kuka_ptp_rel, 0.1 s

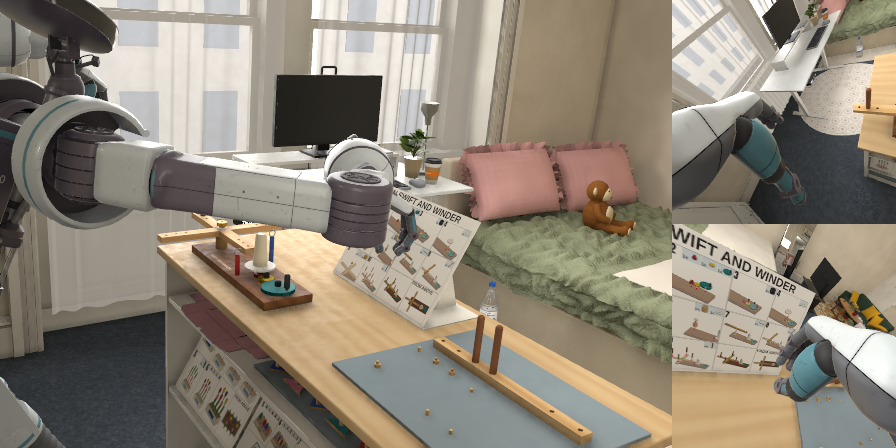R joints 106 57 -86 108 49 -89 89, 758 -331 198, 0 0 -100, 79 -62 0, 24, tips 21 36 153, 34 80 155, 9 80 155. L joints 71 119 -40 130 80 -67 61, 453 576 381, 0 0 -100, -82 -57 0, 119, tips 21 14 152, 30 -130 154, 6 -130 154. Torso joints 486. Base. Camera -526 -1398 755, 68 67 -29, 71 -70 7

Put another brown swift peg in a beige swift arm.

R: PTP_REL {A1 -0.33, A2 1.95, A3 0.03, A4 -0.45, A5 0.15, A6 1.05, A7 -1.26}
L: PTP_REL {A1 -0.16, A2 -0.15, A3 -0.09, A4 -0.02, A5 -0.18, A6 0.00, A7 0.09}
SET_torso({t1 1.0})
